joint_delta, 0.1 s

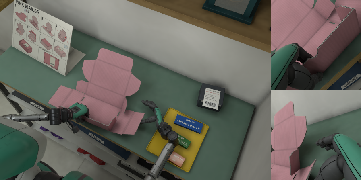R joints 28 27 -2 68 102 -64 -9, 577 -213 54, -6 94 -33, 99 9 8, 96, tips 15 -10 123, 21 104 125, 4 106 125, -13 107 122, -28 105 102. L joints 40 38 -61 123 15 -75 52, 440 37 18, 8 -2 -100, -95 30 -8, 0, tips 17 -38 122, 19 -51 125, 6 -48 124, -12 -44 121, -28 -49 109. Torso joints 240. Base. Camera 2 -426 1208, 50 21 -84, 40 -91 1

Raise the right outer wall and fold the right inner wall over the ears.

R592480454399494458556500t501502501i500502500m500500500l500500500 L494497493484497509501500t502474487i500517492m499509495r500501499l500500500 B500500500
